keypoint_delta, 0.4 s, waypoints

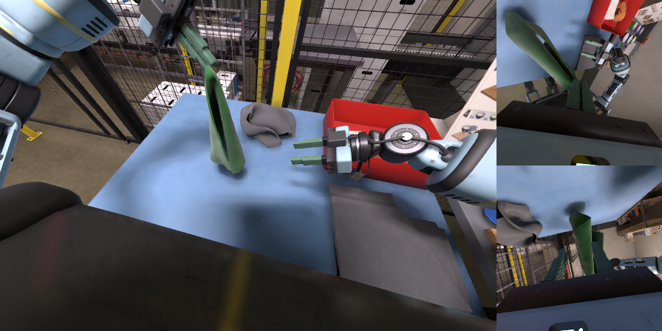R 132 341 286, -87 43 25, -27 1 -96, 45. L -79 145 352, 63 69 -36, 71 -70 -9, 2. Base. Head 14 54. Camera 499, 0 81 58, 100 0 0

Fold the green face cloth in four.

R442515449512492519500491533 L499500499498502502505496501 B500500500
